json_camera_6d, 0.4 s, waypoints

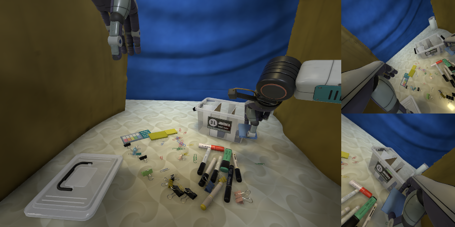R 250 51 522, 1 89 45, 31 -43 85, 29, tips 15 13 115, 16 81 115, 7 33 70, -8 29 64, -17 31 57. L -87 -127 324, 0 92 40, -8 40 -92, 93, tips 15 10 122, 21 -103 119, 4 -105 123, -13 -106 119, -28 -102 98. Camera 375, 0 -92 -40
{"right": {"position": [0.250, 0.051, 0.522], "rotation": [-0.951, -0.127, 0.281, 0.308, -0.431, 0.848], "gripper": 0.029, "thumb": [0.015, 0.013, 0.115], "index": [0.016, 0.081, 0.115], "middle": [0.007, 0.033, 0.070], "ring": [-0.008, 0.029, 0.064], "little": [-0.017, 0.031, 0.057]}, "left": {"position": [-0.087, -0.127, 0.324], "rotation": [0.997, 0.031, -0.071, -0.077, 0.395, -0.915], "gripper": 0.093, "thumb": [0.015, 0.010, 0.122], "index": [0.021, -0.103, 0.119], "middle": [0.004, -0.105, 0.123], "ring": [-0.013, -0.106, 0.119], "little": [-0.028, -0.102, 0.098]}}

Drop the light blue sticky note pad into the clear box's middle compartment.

{"right": {"position": [0.247, -0.023, 0.574], "rotation": [-0.923, -0.164, 0.348, 0.381, -0.512, 0.770], "gripper": 0.014, "thumb": [0.016, 0.020, 0.114], "index": [0.016, 0.075, 0.115], "middle": [0.007, 0.032, 0.071], "ring": [-0.008, 0.029, 0.063], "little": [-0.017, 0.031, 0.057]}, "left": {"position": [-0.087, -0.127, 0.323], "rotation": [0.997, 0.031, -0.071, -0.077, 0.396, -0.915], "gripper": 0.093, "thumb": [0.015, 0.010, 0.122], "index": [0.021, -0.103, 0.119], "middle": [0.004, -0.105, 0.123], "ring": [-0.013, -0.106, 0.119], "little": [-0.028, -0.102, 0.098]}}
